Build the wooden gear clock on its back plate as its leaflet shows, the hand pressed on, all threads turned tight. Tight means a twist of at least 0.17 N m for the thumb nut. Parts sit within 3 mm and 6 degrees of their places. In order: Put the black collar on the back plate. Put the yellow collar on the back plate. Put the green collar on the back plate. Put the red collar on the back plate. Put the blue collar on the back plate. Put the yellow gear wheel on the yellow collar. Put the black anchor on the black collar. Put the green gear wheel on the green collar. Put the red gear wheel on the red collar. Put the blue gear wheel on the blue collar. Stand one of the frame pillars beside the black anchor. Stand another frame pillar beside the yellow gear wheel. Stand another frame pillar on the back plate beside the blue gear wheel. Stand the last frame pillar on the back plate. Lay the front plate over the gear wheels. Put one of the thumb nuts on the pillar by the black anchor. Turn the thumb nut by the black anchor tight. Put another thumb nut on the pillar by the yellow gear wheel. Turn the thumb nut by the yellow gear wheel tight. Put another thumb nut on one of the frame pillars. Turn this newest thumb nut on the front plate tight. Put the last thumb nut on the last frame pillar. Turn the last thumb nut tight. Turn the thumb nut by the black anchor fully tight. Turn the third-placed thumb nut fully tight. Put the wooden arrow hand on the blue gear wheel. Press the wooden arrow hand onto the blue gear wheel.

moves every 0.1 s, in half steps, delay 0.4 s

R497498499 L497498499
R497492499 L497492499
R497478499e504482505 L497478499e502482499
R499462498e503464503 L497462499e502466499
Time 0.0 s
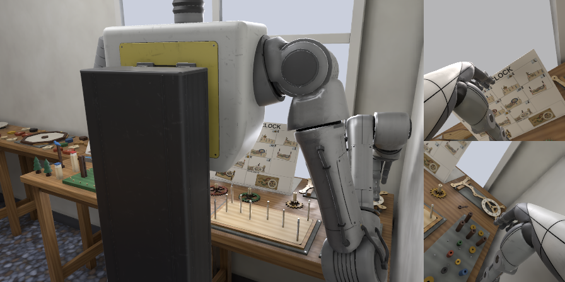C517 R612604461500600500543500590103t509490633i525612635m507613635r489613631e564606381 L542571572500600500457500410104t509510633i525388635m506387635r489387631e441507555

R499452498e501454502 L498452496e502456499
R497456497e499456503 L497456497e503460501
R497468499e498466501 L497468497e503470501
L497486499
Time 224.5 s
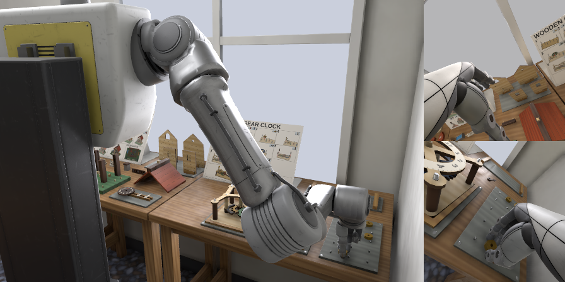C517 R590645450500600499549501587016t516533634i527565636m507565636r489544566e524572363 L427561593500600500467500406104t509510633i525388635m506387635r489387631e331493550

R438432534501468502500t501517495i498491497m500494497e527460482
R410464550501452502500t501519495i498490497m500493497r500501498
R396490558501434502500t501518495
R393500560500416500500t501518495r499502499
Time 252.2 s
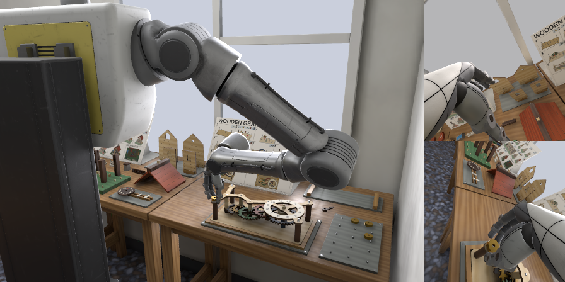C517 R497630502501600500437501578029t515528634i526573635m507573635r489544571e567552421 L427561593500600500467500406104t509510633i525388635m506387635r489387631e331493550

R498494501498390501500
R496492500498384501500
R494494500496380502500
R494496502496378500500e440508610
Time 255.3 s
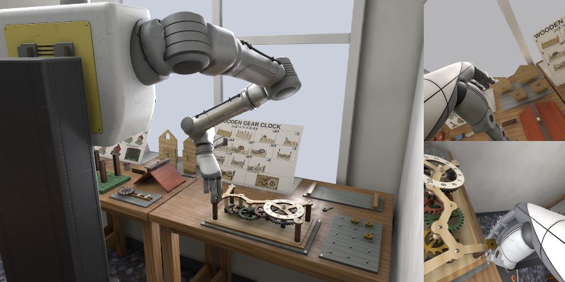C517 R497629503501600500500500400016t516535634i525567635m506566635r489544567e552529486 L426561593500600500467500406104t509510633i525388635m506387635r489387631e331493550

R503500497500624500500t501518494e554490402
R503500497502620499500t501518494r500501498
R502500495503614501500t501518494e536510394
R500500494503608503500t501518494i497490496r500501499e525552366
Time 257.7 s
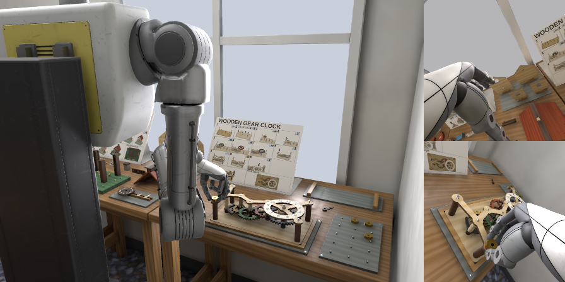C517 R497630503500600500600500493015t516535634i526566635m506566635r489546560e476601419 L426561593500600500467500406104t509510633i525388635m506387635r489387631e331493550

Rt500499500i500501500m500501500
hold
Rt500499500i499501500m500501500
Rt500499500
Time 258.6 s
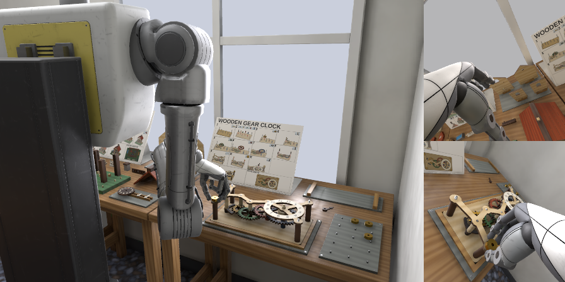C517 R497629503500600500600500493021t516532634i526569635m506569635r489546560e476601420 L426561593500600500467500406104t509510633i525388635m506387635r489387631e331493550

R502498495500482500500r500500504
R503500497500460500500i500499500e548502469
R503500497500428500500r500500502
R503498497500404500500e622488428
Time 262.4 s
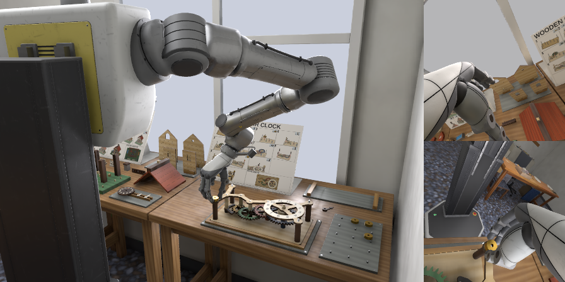C517 R498629503500600500410499457018t516533634i526568635m507567636r489544571e566527466 L427561593500600500467500406104t509510633i525388635m506387635r489387631e331493550

R501500497501580497500t501513496r500500497
R503500497501604497500t501515495i498490497m500493497r500500497
R500500496503606501500t501517495i498489497m500492497r500501497e526542381
R498500496503604501500t501517495r500501497
R498500496503604501500t501518495r500501497
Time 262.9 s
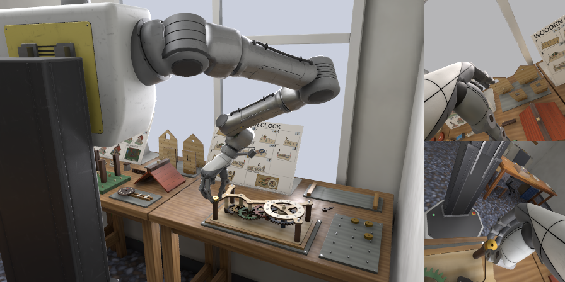C517 R498629503501600499402501481015t516534634i527567635m506566635r489544566e569527460 L427561593500600500467500406104t509510633i525388635m506387635r489387631e331493550

R497500497503606501500t501518494r500501497e456638336 L499498498
R497500497504612500500t501518494
R497500497504618498500t501519494r500501498
R497500497504618498500t501519493r500501499
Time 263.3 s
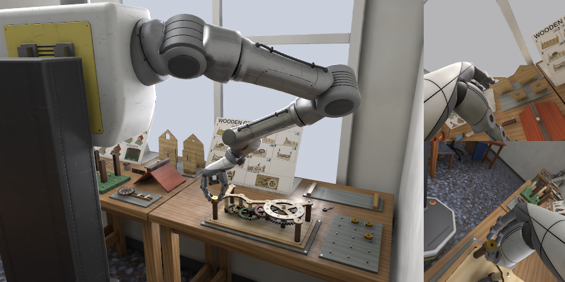C517 R498629503501600498414502551015t516534634i527566636m507565635r489545563e572540434 L427561593500600500467500406104t509510633i525388635m506387635r489387631e331493550

R497500497503618497500t501519494
R497500499501618497500t501519494e331628458
R497500499501620497500t501519494
R497500499501618497500t501519494i497490496e319596519
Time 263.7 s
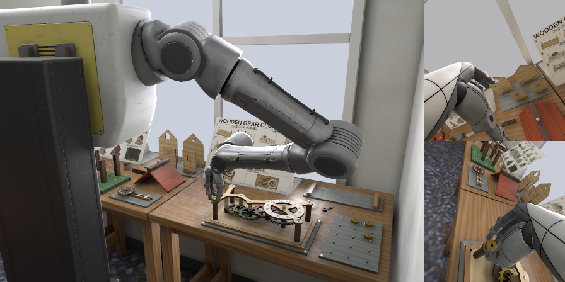C517 R498629503499600499475501597015t516534634i527566636m507565635r489546560e553570406 L427561592500600500467500406104t509510633i525388635m506387635r489387631e331493550

R497500499499618498500t501519493
R497500499499618498500t501519493e332558565
R496500500499618498500t501519494i498490497
R496498502498618496500t501519494e355522595
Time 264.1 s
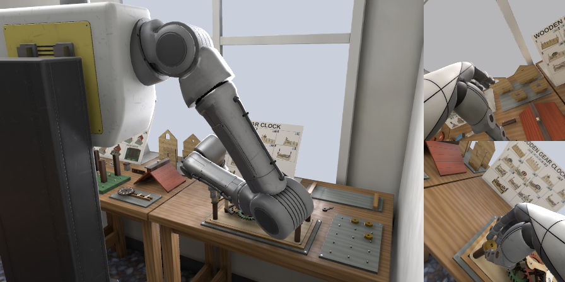C517 R498629503499600500554501584015t516534634i527566636m507565635r489546560e518593401 L427561593500600500467500406104t509510633i525388635m506387635r489387631e331493550

R496498500497600499500t501519494
R496498500497558499500t501519494
Rt500518494
Rt500518494
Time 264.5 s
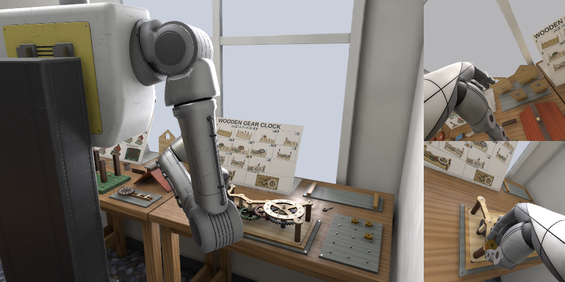C517 R498629503499600501598501517015t516534634i526566635m507565635r489546560e486601414 L426561593500600500467500406104t509510633i525388635m506387635r489387631e331493550

Rt500518494
Rt500511497i499493498m500495498
Rt500502500i500499500m500499500
Rt500499500i500501500m500501500
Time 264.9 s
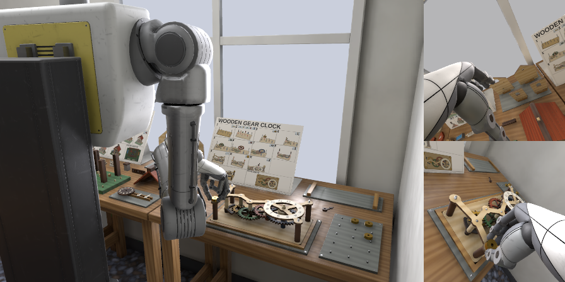C517 R498629503500600500600500492015t516535634i526567636m507565635r489546560e478601420 L427561593500600500467500406104t509510633i525388635m506387635r489387631e331493550

hold
Rt500499500i499501500m500501500
Rt500499500
Rt499496500i500503500m500504500
Rt499496500i500505499m500506499r500498504
Ri500505499m500506499r500497507
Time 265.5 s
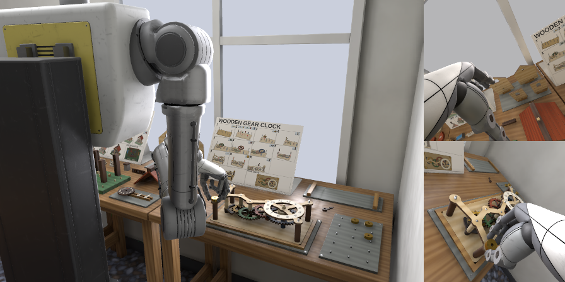C517 R497629503500600500600500492019t516533634i526569636m507568636r489546560e478601421 L426561593500600500467500406104t509510633i525388635m506387635r489387631e331493550

Ri499502499m500503499r500497507
R501500497500496500500t500499500m500500501r500499506
R503500497500480500500i500499500r500500505
R503500497500456500500
R503498497502426499500e591496443
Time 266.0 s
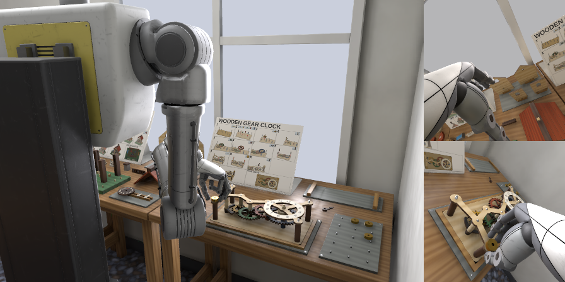C517 R497629503500600500600500492029t515529634i526574635m507574635r489544565e478601421 L426561593500600500467500406104t509510633i525388635m506387635r489387631e331493550

R503500497503402501500
R504500494501390502500m500500499e645470427
R502500495501388502500
R501498497501388502500e665438453
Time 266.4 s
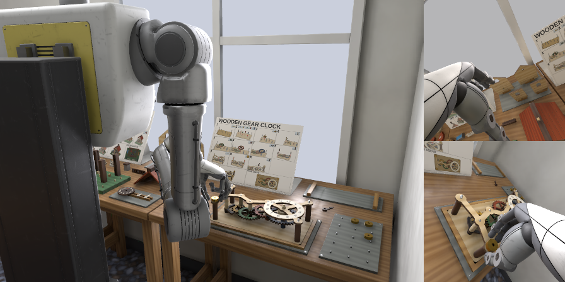C517 R497629503500600500598500521029t515528634i526574635m507573636r489543571e487601414 L426561593500600500467500406104t509510633i525388635m506387635r489387631e331493550

R501498497501388502500
R501498497501388502500e676402496
R501500497502388504500
R504498498500388504500
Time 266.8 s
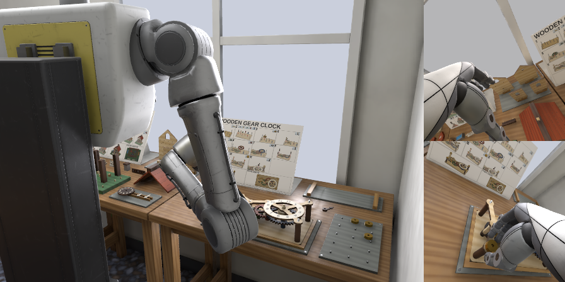C517 R498630503501600499563500578028t515528634i526573635m507573635r489543571e517593402 L427561593500600500467500406104t509510633i525388635m506387635r489387631e331493550

R501498497500388504500
R501498497499388503500m500501501
R502496499499390503500
R504496500499394503500
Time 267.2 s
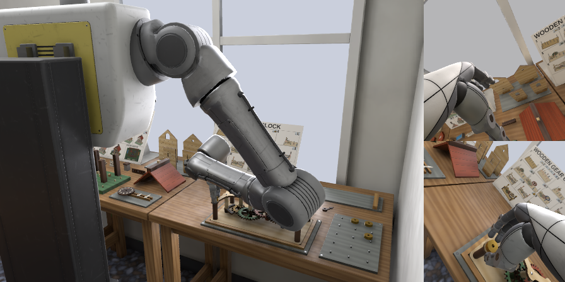C517 R497630503501600500479501598028t515528634i526573635m506572634r489543571e550572405 L427561593500600500467500406104t509510633i525388635m506387635r489387631e331493550

R505496502499398503500
R505496502496400502500e513374672
R505494502496400502500
R497492499496396502500
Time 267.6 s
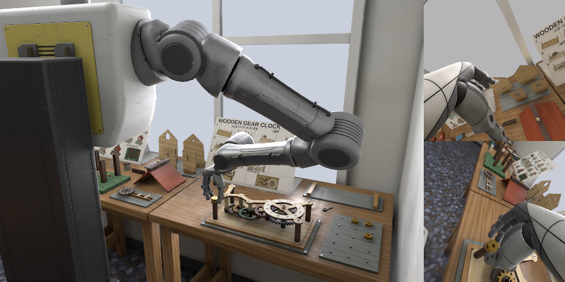C517 R497630503501600500417501555029t515528634i526573635m506574635r489543571e570544430 L427561593500600500467500406104t509510633i525388635m507387635r489387631e331493550

R495492498496396502500
R493494499496426502500
hold
R499498498
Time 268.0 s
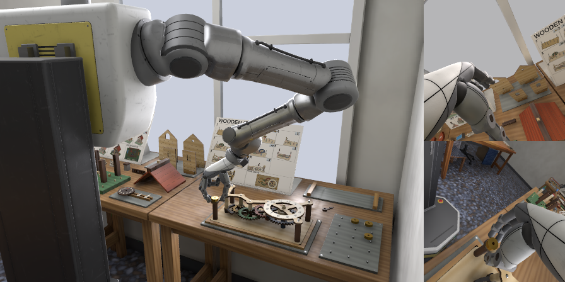C517 R499630503501600501401501488029t515528634i526573635m506573635r489543571e570526458 L427561593500600500467500406104t509510633i525388635m506387635r489387631e331493550

hold
Ri500499500m500499500
Rt501504500i500496500m500495500
hold
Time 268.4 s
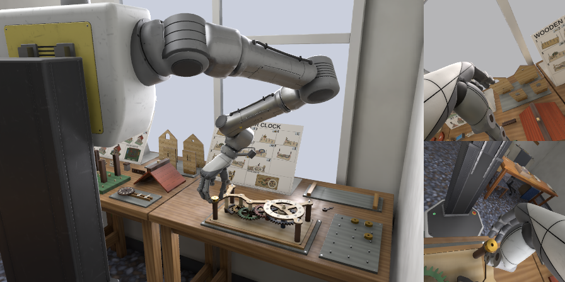C517 R498630503500600500410500457029t515528634i526573635m506573635r489543571e566527466 L427561593500600500467500406104t509510633i525388635m506387635r489387631e331493550

Ri500496500m500495500
Rt500503500i500496500m500495500
R499498498t500503500i500496500m500495500
R499498498502498499500t500501500i500495500m500500499
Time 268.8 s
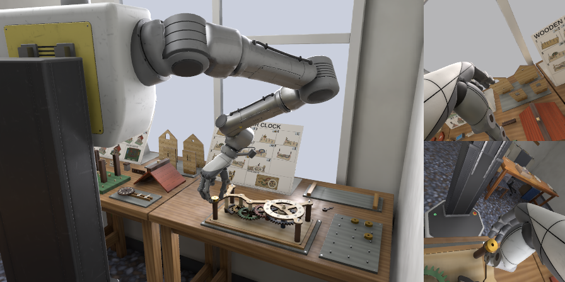C517 R498630503500600500410500457025t515530634i526571635m506571635r489543571e566527466 L427561593500600500467500406104t509510633i525388635m506387635r489387631e331493550

Rt500505499i499498499m500497498
R499498498500500500500t501513496i498495498m500493497r500500497
Rt501517495i498493497m500491497
R499498498500504500500t501512496i499494498m500493497r500500497
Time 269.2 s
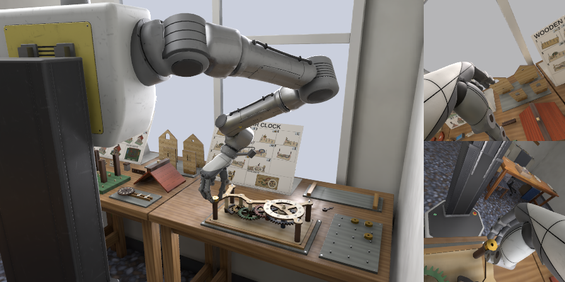C517 R498630503500600500410500457019t516532634i526568636m507567636r489543571e566527466 L427561593500600500467500406104t509510633i525388635m506387635r489387631e331493550

R501500497502538499500t501513496i499493498m500493497r500500497
R501500497501578497500t501513496r500500497e527490445
R503500497502598499500t501514496i499492498m499493498r500500497
R500500496501600502500t501516495i499491497m499491497r500501497e525536394
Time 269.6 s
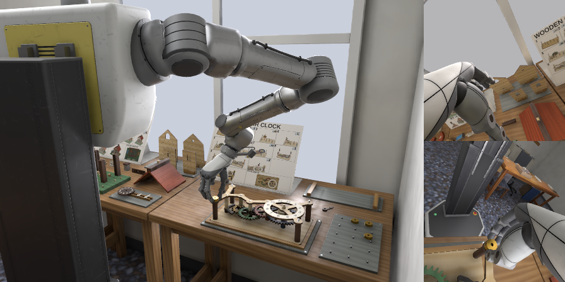C517 R498630503500600500410500457017t516534634i525567635m507566635r489543568e566527466 L427561593500600500467500406104t509510633i525388635m507387635r489387631e331493550

R498500494501598502500t501517495i498489497r500501497e514582358
R498500494501600502500t501518494i498490497r500501497
R498500494503604501500t501518494
R496500495504608498500t501519494r500501498
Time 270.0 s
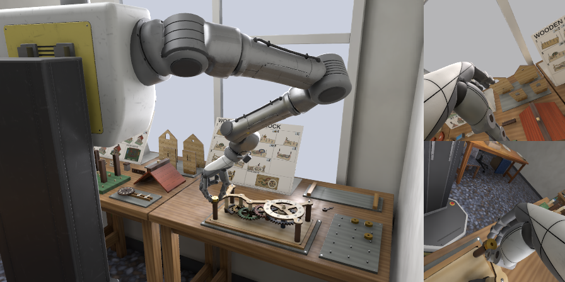C517 R498630503501600499401501516016t516534634i526567635m506566635r489544565e572528451 L426561593500600500467500406104t509510633i525388635m506387635r489387631e331493550

R498498496504584498500t501519494
R498498496504544498500t501519494r500501499
Rt501519494r500501499
Rt501519494
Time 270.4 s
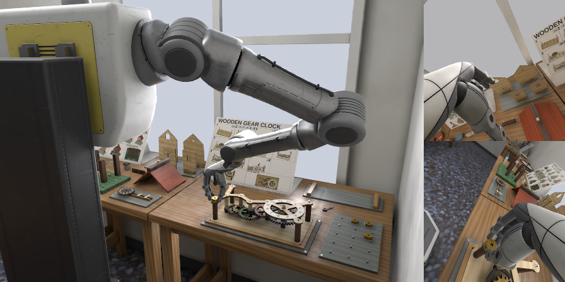C517 R498630503500600498435502576016t516534634i526566635m506565635r489545561e567552421 L427561593500600500467500406104t509510633i525388635m506387635r489387631e331493550

Rt501519494
Rt501519494
R497498499502510499500t502527490i498487496m500489495r500500501
R497500499503526501500t503533486i497483494m500485493
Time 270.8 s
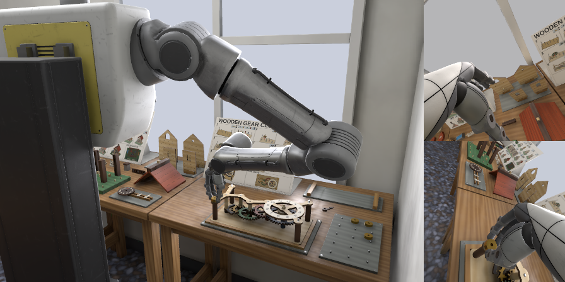C517 R498630503500600499451501587016t516534634i526567635m506565635r489546560e562559413 L427561593500600500467500406104t509510633i525388635m506387635r489387631e331493550

R497500497505540502500t503534485
R497500497505546502500t503535484i497482493m499484493
R496500495507548501500t503535484m499485493r500500499
R495500498506548500500t503535485
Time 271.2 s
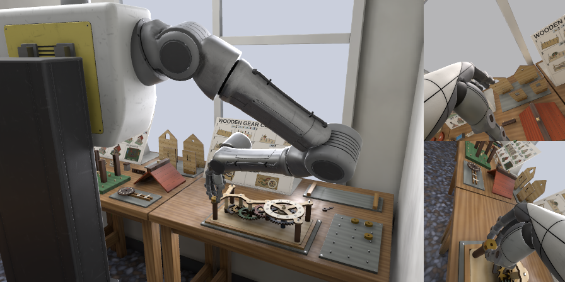C517 R498630503500600500458500591015t516534634i526566635m507564635r489546561e560562410 L427561593500600500467500406104t509510633i525388635m506387635r489387631e331493550

R493502499506540500500t503535485i495481493m500489495
Rt503534485
R494500500502508499500t503535484m499489494
R494500500500502500500t503534484i495481492
